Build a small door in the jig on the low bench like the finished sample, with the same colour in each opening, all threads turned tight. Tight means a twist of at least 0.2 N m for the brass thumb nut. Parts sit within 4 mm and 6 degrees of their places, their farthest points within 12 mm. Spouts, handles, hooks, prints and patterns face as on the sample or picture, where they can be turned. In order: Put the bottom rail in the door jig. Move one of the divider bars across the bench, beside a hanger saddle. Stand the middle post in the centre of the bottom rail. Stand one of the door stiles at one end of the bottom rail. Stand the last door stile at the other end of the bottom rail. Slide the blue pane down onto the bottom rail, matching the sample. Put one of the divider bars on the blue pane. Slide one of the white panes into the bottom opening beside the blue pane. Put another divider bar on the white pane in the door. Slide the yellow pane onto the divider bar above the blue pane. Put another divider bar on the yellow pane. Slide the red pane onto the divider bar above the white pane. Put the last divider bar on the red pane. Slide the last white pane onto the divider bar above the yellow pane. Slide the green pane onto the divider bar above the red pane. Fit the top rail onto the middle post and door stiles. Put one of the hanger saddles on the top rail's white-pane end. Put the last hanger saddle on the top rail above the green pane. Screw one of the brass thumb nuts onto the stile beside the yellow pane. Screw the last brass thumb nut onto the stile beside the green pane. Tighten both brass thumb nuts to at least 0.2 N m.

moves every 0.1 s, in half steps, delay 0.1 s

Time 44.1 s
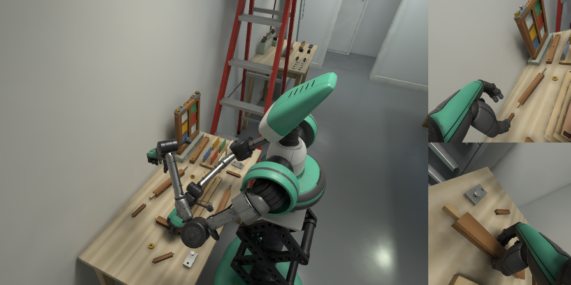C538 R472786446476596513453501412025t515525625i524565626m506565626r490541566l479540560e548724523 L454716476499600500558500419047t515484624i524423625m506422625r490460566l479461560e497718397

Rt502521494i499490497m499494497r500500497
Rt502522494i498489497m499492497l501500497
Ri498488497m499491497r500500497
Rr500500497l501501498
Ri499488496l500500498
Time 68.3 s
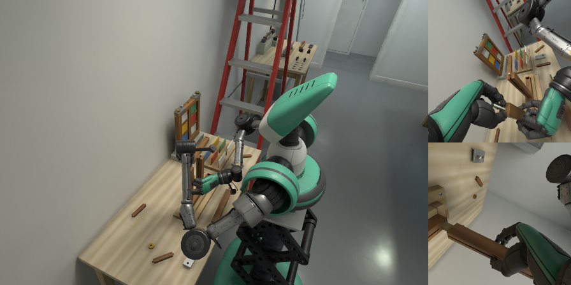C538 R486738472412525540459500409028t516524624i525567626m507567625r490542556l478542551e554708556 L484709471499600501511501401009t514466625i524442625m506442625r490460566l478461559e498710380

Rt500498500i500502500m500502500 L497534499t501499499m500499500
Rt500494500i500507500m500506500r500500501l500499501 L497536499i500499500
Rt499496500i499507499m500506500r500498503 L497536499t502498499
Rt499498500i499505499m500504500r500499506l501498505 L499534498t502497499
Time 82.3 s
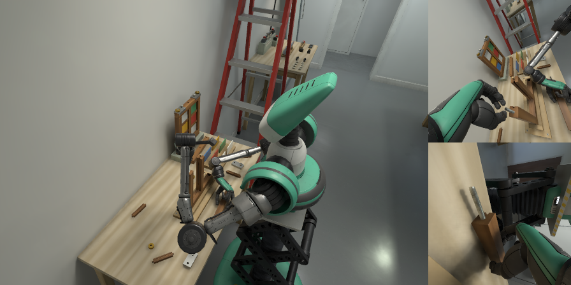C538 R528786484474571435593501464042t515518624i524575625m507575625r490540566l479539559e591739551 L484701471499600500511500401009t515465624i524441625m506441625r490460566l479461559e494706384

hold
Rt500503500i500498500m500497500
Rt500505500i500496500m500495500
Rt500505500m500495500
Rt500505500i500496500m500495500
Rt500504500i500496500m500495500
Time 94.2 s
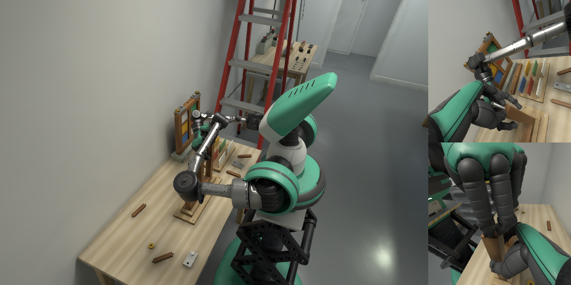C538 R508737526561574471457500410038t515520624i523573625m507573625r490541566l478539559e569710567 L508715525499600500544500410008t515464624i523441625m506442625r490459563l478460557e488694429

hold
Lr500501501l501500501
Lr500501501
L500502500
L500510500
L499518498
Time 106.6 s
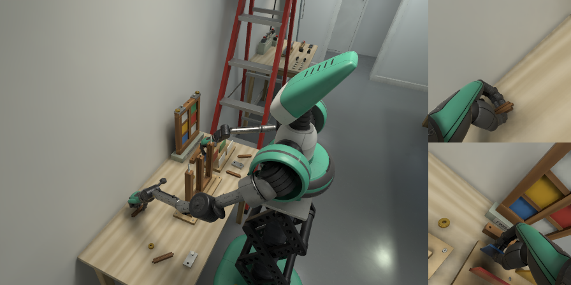C538 R504772568501600502409500541002t515537625i524554626m506554626r490540566l479539559e610711560 L423787474499600499585501447013t515469625i524441625m506440625r490460564l479461557e504705414

Rt502516494i498494496m500495496r500500497l500500497 Lr500500497
Rt502523491i497492496m499494495l501500497 Lt502479493l500500498
Rt502520492i498491496m499493496r500500497 Lr500500497l500500498
Ri498490496m499492496r500500497l501501498
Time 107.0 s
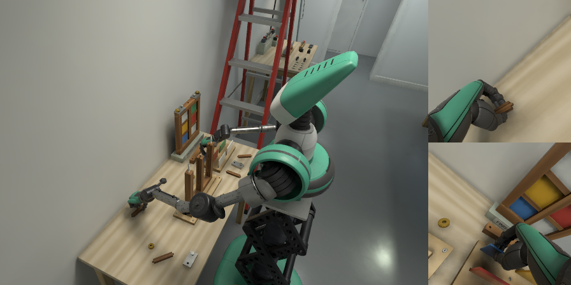C538 R504773568501600502409500541000t515539624i523554625m506554625r490540563l479539557e610711560 L423787474499600499585501447013t515468624i523441626m507440625r490460561l479460555e504705414

Rl501500498 Lr500499497l500499498
Rr500500497l500500498
Rr500500497l500500498
R500496500 Lm499509496r500499499l500499498
R499478498r499501497l500501498
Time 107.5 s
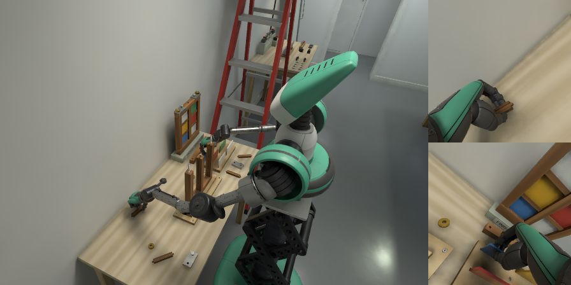C538 R504772568501600502409500541000t515539624i525554625m506554625r491540559l479540554e610711560 L423787474499600499585501447013t515468624i523441626m507440625r490459557l478459552e504705414

R496456497e500484518
R487432495497498499500 Lt503479493r499499499
R478416491495498498500t502517493r500501499l500501499
R472406482493498499500
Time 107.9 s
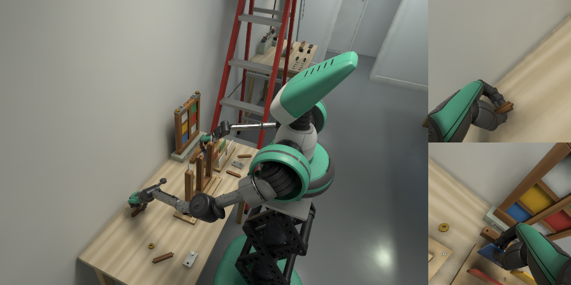C538 R502761567501600500409501540000t515539624i525554625m506554625r490541557l478541552e608708563 L423787474499600499585501447013t515468624i523441626m506440625r490458556l478458551e504705414

R471404476494498501500
R475404470494498501500r500501499l500501499
R478406462494498501500
R480408454496498500500
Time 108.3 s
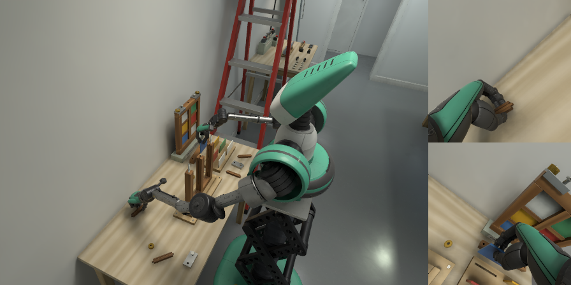C538 R497743562500600496408502539000t515539624i525554625m506554625r490542557l478542551e603706565 L423787474499600499585501447013t515468624i523441626m506440625r490458556l478458551e504705414

R484412448496498500500
R490418441496498500500
R492422435497498499500
R493426430497498499500
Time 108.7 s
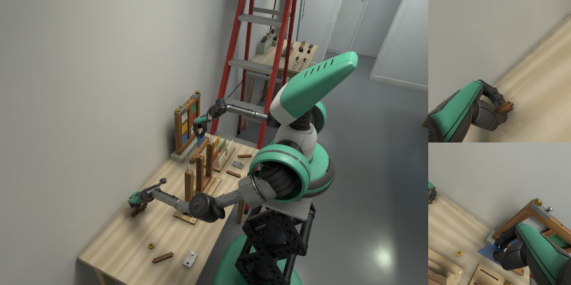C538 R494724551500600493408503538000t515539624i525554625m506554625r490542556l478542551e594704565 L423787474499600499585501447013t515468624i523441626m506440625r490458556l478458551e504705414

R495428425497498499500
R498434421
R499438419497500499500
R501444413
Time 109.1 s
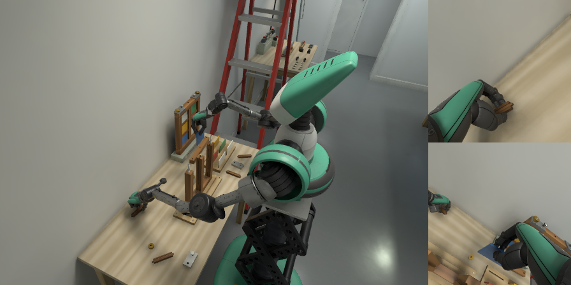C538 R493707533500600492407503537000t515539624i525554625m506554625r490542556l478542551e579702560 L423787474499600499585501447013t515468624i523441626m506440625r490458556l478458551e504705414

R502446411e434480474
R503452408e436460486
R504458405502500499500e437442492 Le496496497
R503466403e436432491
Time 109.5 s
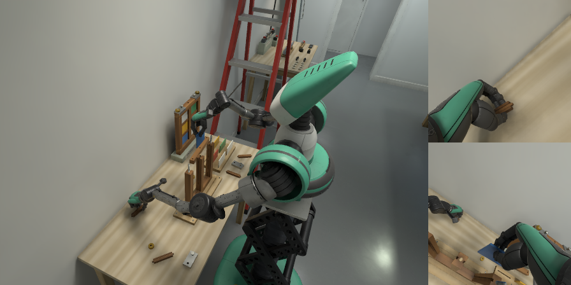C538 R494696513500600491407504538000t515539624i525554625m506554625r490542556l478542551e565695556 L423787474499600499585501447013t515468624i523441626m506440625r490458556l478458551e504705413

R499472401504502498500e434426482
R496484398506504499500e434428469
R491498400506504499500e439428460
R482522420508504498500e452438463
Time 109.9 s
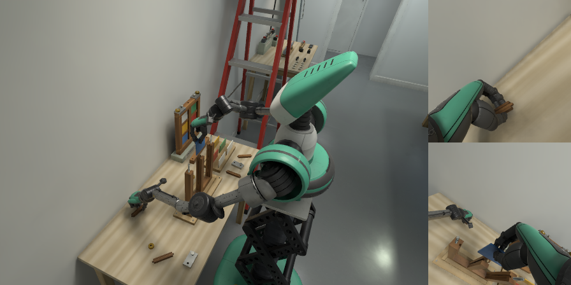C538 R494692494501600495408503540000t515539624i525554625m506554625r490542556l478542551e554683552 L423787474499600499585501447013t515468624i523441626m506440625r490458556l478458551e504704413

R477540447511504499500e466452470
R478542477e483466488
R485532496e498478505
R493518503e503492507
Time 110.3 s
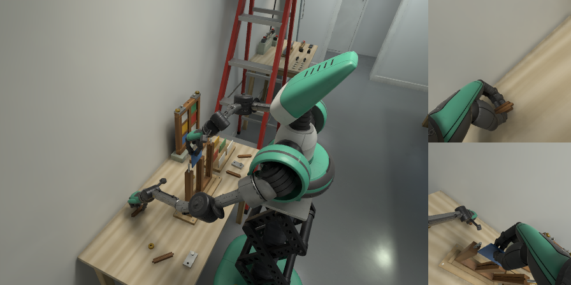C538 R490699482501600501409500542000t515539624i525554625m506554625r490542556l478542551e546671546 L423787474499600500585501447013t515468624i523441626m506440625r490458556l478458551e504704413

Re502496504
hold
R500500500
hold
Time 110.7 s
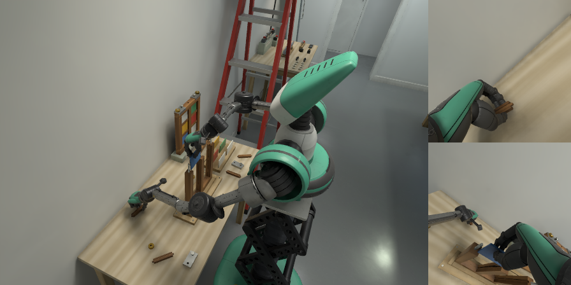C538 R489701482501600501409501542000t515539624i525554625m506554625r490542556l478542551e546670547 L423787474499600499585501447013t515468624i523441626m506440625r490458556l478458551e504705413

Ri497489495r500501500
hold
R500500500
hold
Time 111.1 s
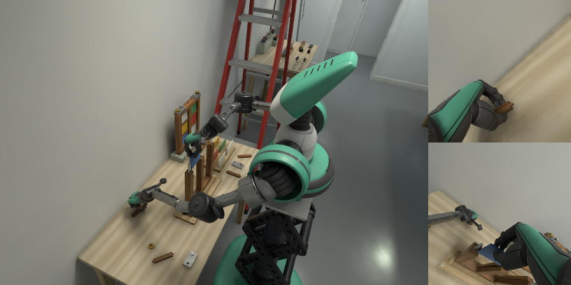C538 R489701482501600500409501542000t515539624i525553625m506554625r490543556l478542551e546670547 L423787474499600499585501447013t515468624i524441626m506440625r490458556l478458551e504705413

hold
R497498495515504499500e484474481
R495500494527506501500e474452464
R495504494521504501500e482458475
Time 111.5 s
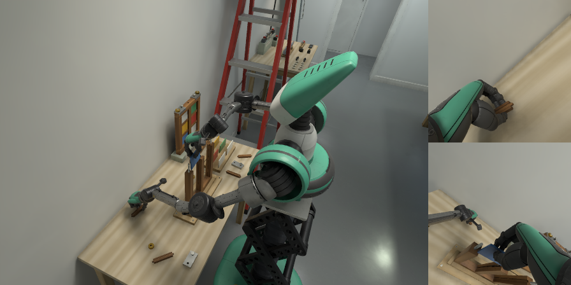C538 R489701482501600508410498543000t515539624i525553625m506554625r490543556l478542551e544665544 L423787474499600499585501447013t515468624i523441626m506440625r490458556l478458551e504704413

R496510497e494476492
R500512500e500488500
R500508500e500486500
R499508498e499486498
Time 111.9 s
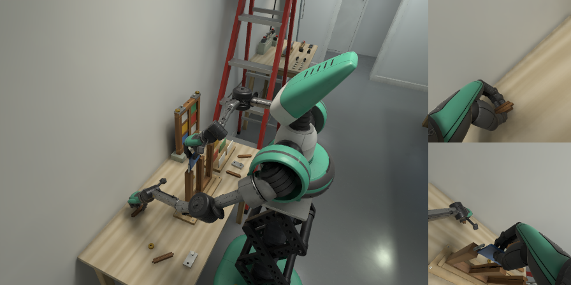C538 R488702482501599514411494544000t515539624i525553625m506554625r490543556l478542551e543662543 L423787474499600500585501447013t515468624i524441626m506440625r490458556l478458551e504704414

R497504499498500501500e500488500
R498500501495500503500t504518493i497490496m499491495e504488509
R502504504492500502500e508492516
R503504505492500502500e509498520
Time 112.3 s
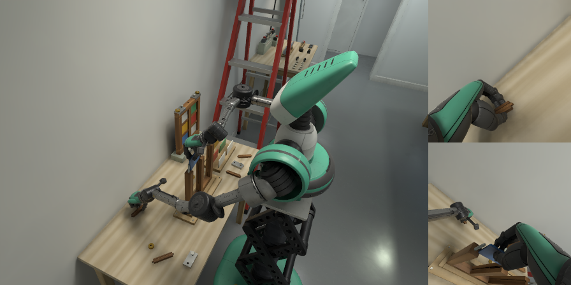C538 R488704481500599512411495544000t515539624i525553625m506554625r490543556l478542551e543659543 L423787474499600500585501447013t515468624i524441626m506440625r490458556l478458551e504704414

R503504505493500503500e509502514
R503506505495500503500
R500506504496500502500
R501508502
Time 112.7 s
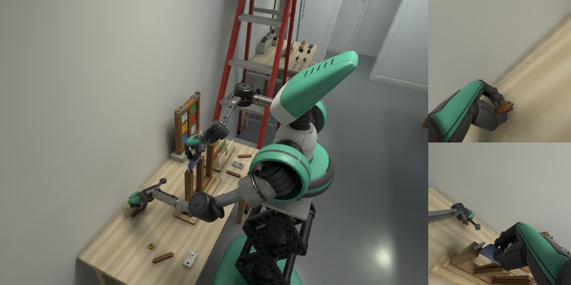C538 R489705483498600506411495545000t515539624i525553625m505554625r490543556l478542551e545659547 L422787474499600499585501447013t515468624i524441626m506440625r490458556l478458551e504704414

hold
hold
hold
hold
R498518501497498499500
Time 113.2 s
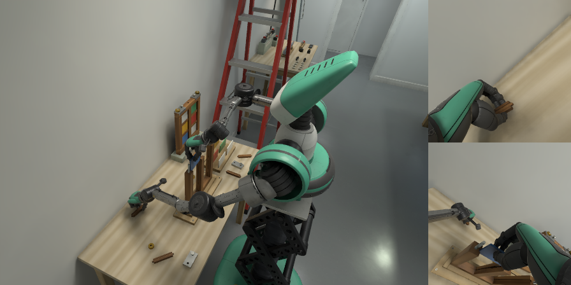C538 R489706483498600506411495545000t515539624i525553625m505554625r490543556l478542551e545660547 L423787474499600500585501447013t515468624i524441626m506440625r490458556l478458551e504704414

R498540501495496498500
R499554503494496496500 Lt503480494i499511496m499510495r500499500
R501562502494496496500
R498570501
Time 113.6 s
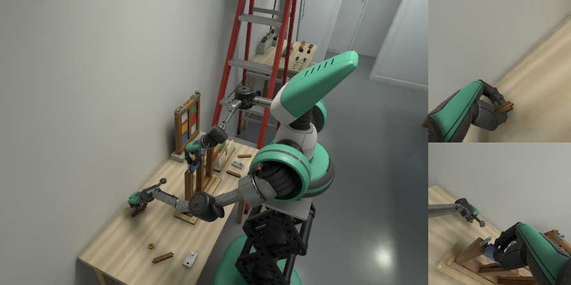C538 R489717483500600502409499542000t515539624i525553625m505554625r490543556l478542551e547666549 L422787474499600500585501447013t515468625i525441626m506440625r490457556l478458551e504704414

R500574500e502528499
R500576500e501526497
R500576500
R500574500
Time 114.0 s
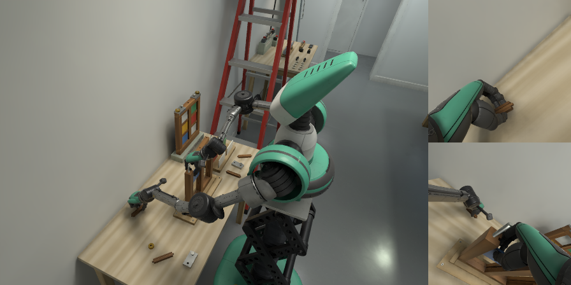C538 R489731483500600501409500542000t516539624i525553625m505554624r490543556l478542551e547671549 L422787474499600499585501447013t515468625i525441625m506440625r490457556l478458551e504705413

R500576500
R500576500
R500574500e503530488
R500568500t502518493i496489495e503524488
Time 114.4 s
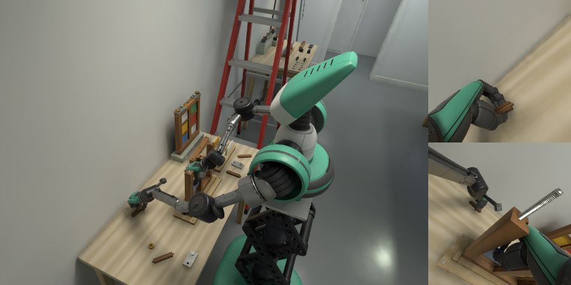C538 R489750483500600501409500542000t516539624i525553625m505554624r490543556l478542551e548680546 L422787474499600499585501447013t515468625i525441625m506440625r490457556l478458551e504704413

R500558500e504524489
R500544500e503520492
R500530500t502513495i498491497m500494497
Rt501505499i500497499m500498499
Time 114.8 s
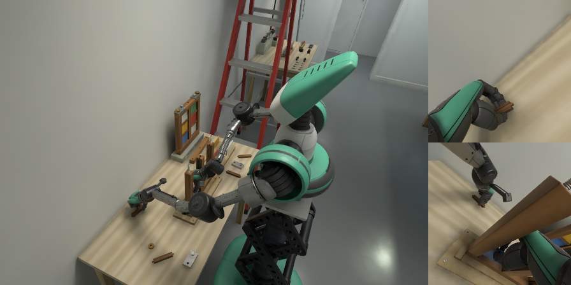C538 R489760483500600501409500542000t515539624i523553625m505554624r490543556l478542551e549684544 L422787474499600499585501447013t515468625i525441625m506440625r490457556l478458551e504704413

R501504502t500499500i501500500m500501500
Rt500499500i501501500
Rt500499500i500502500m500502500
Rt500498500i500503500m500503500
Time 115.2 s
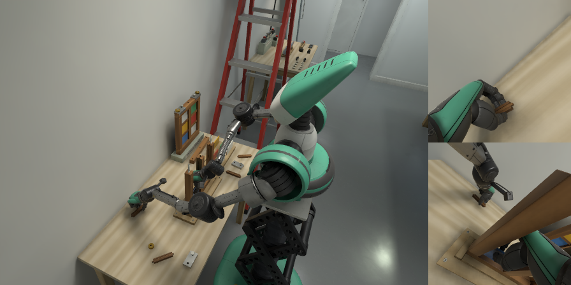C538 R489761483500600501409500542004t515537624i524555626m505555625r490543556l478542551e549685544 L422787474499600499585501447013t515468625i525441625m506440625r490457556l478458551e504704413

Rt500495500i500508500m500506500r500499501l500499501
Rt500494500i500507500r500500503l501498504
Rt500496500m501504501r500499504l500499503
Rm501502501r500497504l501498505
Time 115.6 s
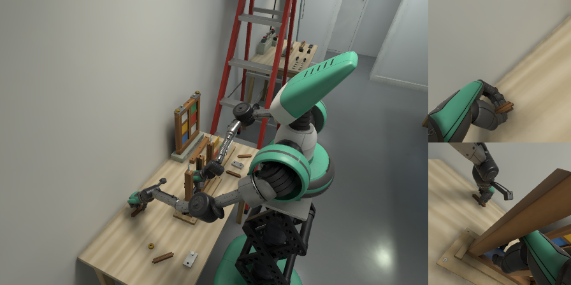C538 R489761483500600501409500542014t515532624i524562625m505561625r490543558l478541553e549685544 L422787474499600499585501447013t515468625i525441625m506440625r490457556l478458551e504704413

Rr500498506l500500503
Rm500501500l500500503
Rr500500504l500500502
hold
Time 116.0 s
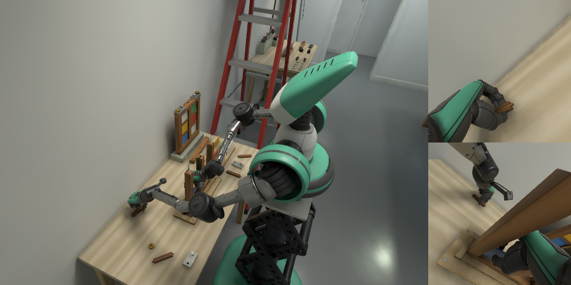C538 R489761483500600501409500542017t515531624i524563625m506563625r490540565l478540558e549685544 L422787474499600499585501447013t515468625i525441625m506440625r490457556l478458551e504704413

hold
R500476500r500500501l500500501
R500450500
R498424501e496464515
R500408500l501499501e494454516
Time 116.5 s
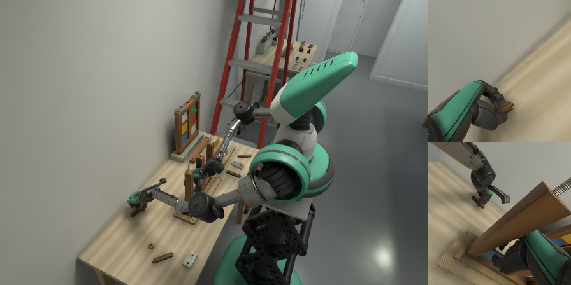C538 R489755483500600501409499542017t515531624i524563625m506563625r490540566l478540559e549683545 L422787474499600499585501447013t515468625i525441625m506440625r490457556l478458551e504704413

R500402500e494452516
R499402498499498498500e495454513
R499398498e496454511
R497400504e499456512 L502500499
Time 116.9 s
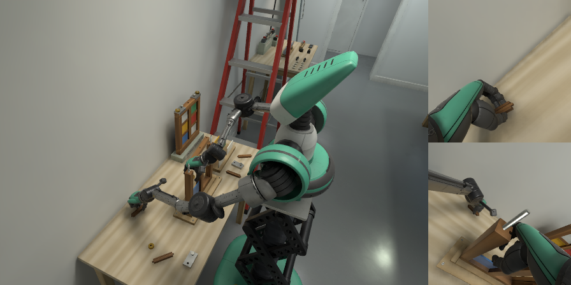C538 R489732483500600501409500541017t515531624i524563625m506563625r490540566l479539560e548670549 L422787474499600499585501447013t515468625i525441625m506440625r490457556l478458551e504704414

R493414523498500501500e508460523 L502482499
R486432546496500502500 L503458501500496500500
R481452571495500503500 L507432510497488499500
R479470592495500503500 L517416521495480498500t503479493i497511496m500509496
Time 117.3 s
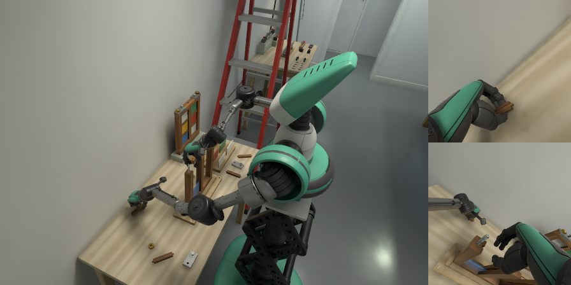C538 R487716488499600499409500541017t515531624i524563625m506563625r490540566l479539560e550665554 L423783474499600499586501448013t515469625i525441625m506440625r490457556l478458551e503704410

R487488603495500503500 L527408529495480498500
R498502607495500503500e572500563 L537408531495482498500
R509514604495500503500e576502557 L544410532495486498500
R520524599495500503500e583506554 L549412532496490497500
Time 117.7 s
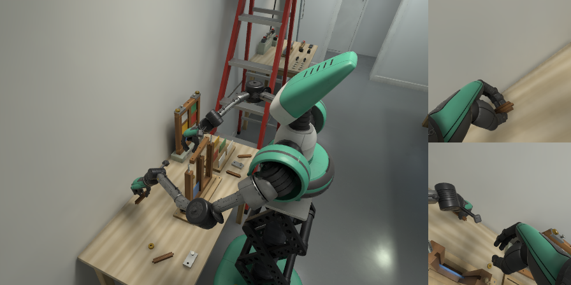C538 R485713512497600494409500541017t515531624i524563625m506563625r490540566l479539560e567664570 L430762480500600496592498462013t515469625i524441625m507440625r490457556l478458551e502702404

R530538592e584512547 L555416532498492496500
R538544586e582512538 L557418533499492498500
R545552581e581514530 L561420531499494498500
R550558574e580514524 L566420526499496498500
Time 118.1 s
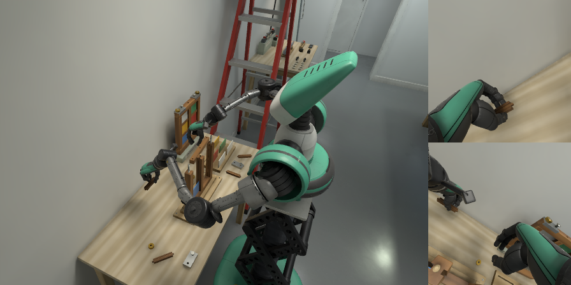C538 R492721531496600492409500541017t515531624i524563625m506563625r490540566l479539560e585666578 L441744487501600495595497468013t515469625i524441625m507440625r490457556l478458551e500700405

R553562566e575510518 L568422523
R557566559503502501500 L572426521500498500500
R558568552504502500500 L577430517502498499500e494490510
R558570548504500498500 L581434512
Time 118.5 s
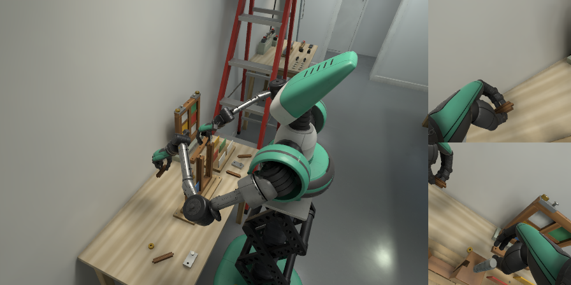C538 R502733544496600493409499541017t515531624i524563625m506563625r490540566l479539560e598668581 L454730492501600495595498470013t515469625i524441625m507440625r490457556l478458551e499699406

R560574542504500498500 L585438506502502499500
R563576539505500497500 L589444500
R560574534505500497500 L592454489502504499500
R558570528507500497500 L593462482502508499500
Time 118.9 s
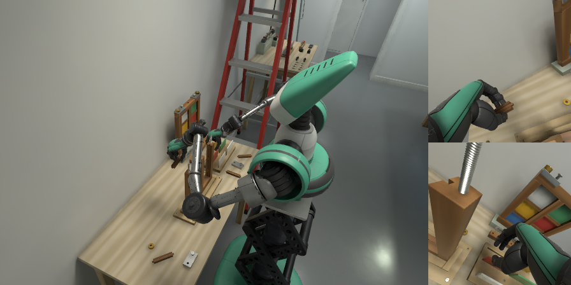C538 R515749553497600496409499541017t515531624i524563625m506563625r490540566l479539560e610671582 L472717493500600497596499470013t515469625i524441625m507440625r490457556l478458551e499698407

R545556521 L587472479502508499500e503504492
R533540513504500498500 L574486478502508499500
R517520508 L541508487
L511524499
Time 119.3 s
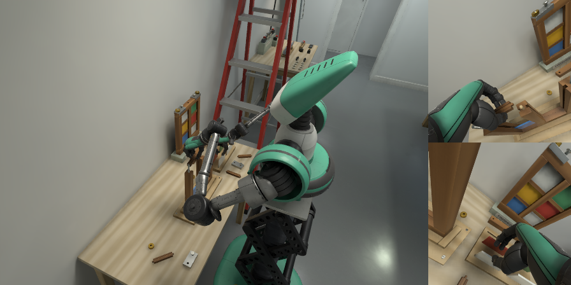C538 R525762558499600500409499541017t515531624i524563625m506563625r490540566l479539560e615672581 L491711489499600500594501466013t515469625i524441625m507440625r490457556l478458551e500699405

L497518504
hold
L500500500
hold
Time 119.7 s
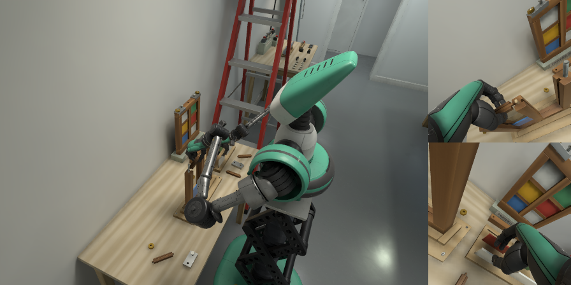C538 R526762559500600500409500541017t515531624i524563625m506563625r490540566l479539560e616673581 L492714489500600499594500465013t515469625i524441625m507440625r490457556l478458551e501700404

hold
hold
hold
R497510499498504496500t500501500i500499500m500499500 L498496501511500495500
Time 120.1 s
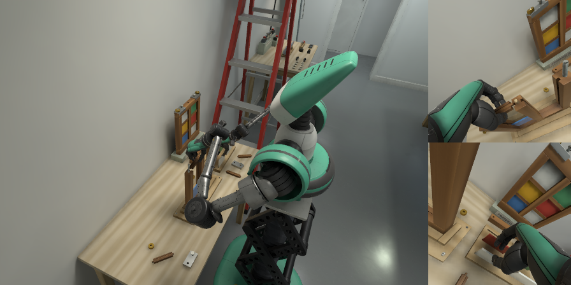C538 R526762559499600500409499541017t515531624i524563625m506563625r490540566l479539560e616673581 L492714489500600499594500465013t515469625i524441625m507440625r490457556l478458551e501700404

R497520499499508494500t501507499i500496499m500496499r500500499l500500499 L497494499517500490500
R497524499500506496500t500501500i500499500m500499500r499500500l500501500 L499500498514500491500
R499524498t501508498i499496499m500496499r500500498l500500499 L499508498505500497500
R501526502499502498500t500498501i500500501m500501501r500500501l500500501 L500512500
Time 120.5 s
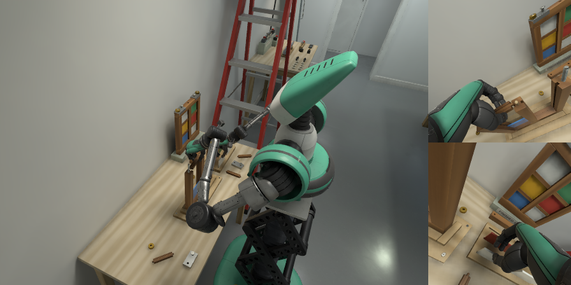C538 R525767558502600500411502545011t515534624i524561625m506560625r490540566l479539559e613674581 L492714489505600508593498465013t515469625i524441625m507440625r490457556l478458551e502702401

R501524502 L500510500
R500524500500500500500r500500501 L499506498
R502520499t500501500i500497500m500497500 L498504496498500501500
R500512500t500505500i500493500m500494500 L499506498495500503500
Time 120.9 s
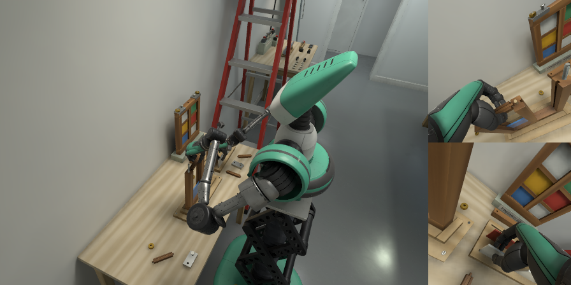C538 R526772559503600499411503545012t515533625i524560626m506561626r490540566l479539560e610677580 L492716489505600508593498464013t515469625i524441625m507440625r490457556l478458551e503703399

L500506500493500503500
Rt500505500i500493499m500494499 L501506502493500503500
Rt500501500i500496499 L502508504493500503500
Rt501508497i499495498m500497498r500500499l500500499 L502508504495500503500
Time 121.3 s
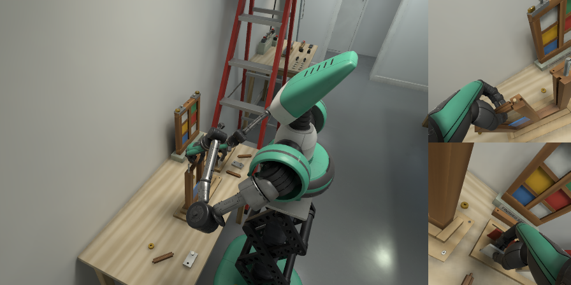C538 R525773559503600499411503545002t515537625i524554626m506555626r490540566l479539560e610678580 L491717489502600503593499464013t515469625i524441625m507440625r490457556l478458551e503702401

Rt501516494i498493497m500495497r500500497l500500497 L501508502496500502500
Rt502521491i497491496m499492496l501500497
Rm499492496r500500497
Ri498489496m499491496r500500497l501501497
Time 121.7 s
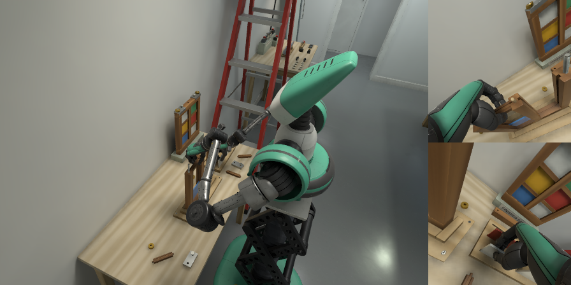C538 R525773559503600499411503545000t515539624i523553626m506554625r490540564l479539557e610678580 L491719489501600500594499465013t515469625i524441625m507440625r490457556l478458551e503702402

Rr500500497
Rt503518493r500500497
Rr500500497l500500498
Lm499508497
Rr500501497l500500498
